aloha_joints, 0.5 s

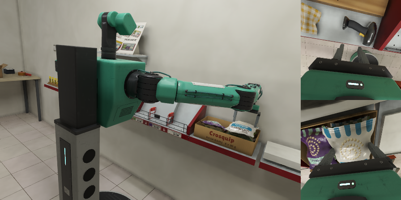R joints 86 57 -87 61 89 -96 5, 657 -565 109, -12 0 -99, -2 -100 0, 110. L joints 82 80 -82 123 79 -80 44, 502 404 130, 25 0 -97, 1 -100 0, 44. Torso joints 602. Base. Camera -554 -712 496, 78 57 -26, 60 -79 8
[1.435, 1.396, -1.438, 2.141, 1.374, -1.391, 0.766, 0.40, 1.508, 0.988, -1.515, 1.063, 1.551, -1.668, 0.091, 1.00, 0.602, 0.000, 0.000, 0.000]

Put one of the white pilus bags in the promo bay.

[1.433, 1.395, -1.439, 2.141, 1.371, -1.388, 0.768, 0.40, 1.423, 0.963, -1.537, 1.018, 1.555, -1.559, 0.078, 1.00, 0.603, 0.000, 0.000, 0.000]
